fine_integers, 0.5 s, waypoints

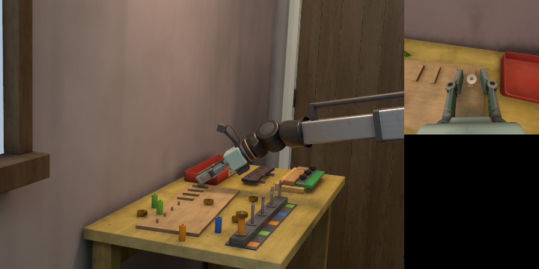R 1010 -118 817, 80 19 -57, 23 -97 0, 36. Camera 415 1450 1220, 35 -92 -17, -93 -37 4
101024,-11772,81680,-26764,-3135,-13918,3590

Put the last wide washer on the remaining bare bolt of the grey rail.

101018,-11770,80805,-26763,-3139,-13913,3591
